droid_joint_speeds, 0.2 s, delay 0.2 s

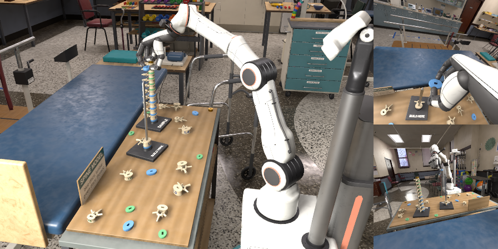R joints 41 19 57 0 81 -27, 644 -333 413, 19 29 -94, 85 -53 2, 15, tips 25 40 154, 25 90 157, 9 64 89, -14 61 79, -31 59 72. Torso joints 357. Base. Camera 230 1027 903, 15 -87 -48, -98 -17 0

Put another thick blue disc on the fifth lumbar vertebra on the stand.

[-0.04, -0.03, 0.11, 0.03, -0.08, 0.03, 1.00, 0.000, 0.000, 0.000, 0.000, 0.000, 0.000, 0.000, 0.000, 0.000, 0.000, 0.000, 0.000, 0.000, 0.000, 0.000, 0.000, 0.000, 0.000, 0.00]
